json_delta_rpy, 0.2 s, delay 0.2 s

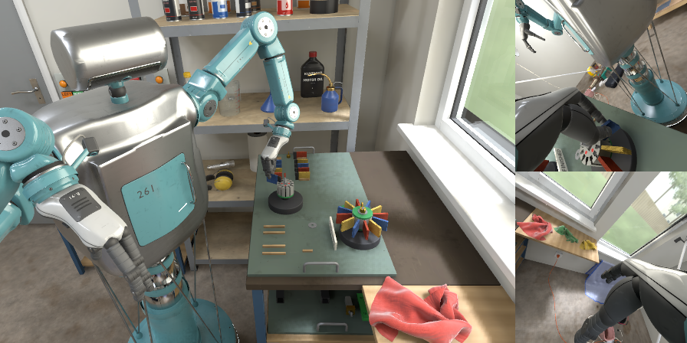R 390 -266 1178, 0 0 -100, 100 0 0, 96, tips 15 -12 123, 21 106 124, 4 106 125. L 202 399 922, 2 -4 -100, -10 99 -4, 0, tips 15 -38 124, 16 -54 125, 6 -45 63. Base. Camera 770 -412 1541, -52 68 -52, 81 58 -6

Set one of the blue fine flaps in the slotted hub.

{"left": {"position": {"x": -0.1, "y": 0.0, "z": -8.7}, "thumb": {"thumb_x": -0.6, "thumb_y": 2.1, "thumb_z": 1.0}, "index": {"index_x": 0.0, "index_y": -2.1, "index_z": 1.0}}}
